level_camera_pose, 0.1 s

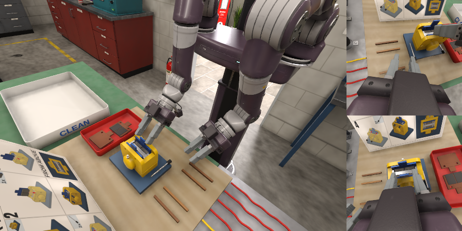R -68 454 403, -50 68 -53, -72 0 69, 44. L 92 471 347, -72 62 -31, -41 -1 91, 30. Base. Camera 602, 5 66 75, 100 -7 0
R483613351450568447428500569044 L523618337428562469459499591030 B500500500

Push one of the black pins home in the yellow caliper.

R486610357 L522618338430562465455500590030
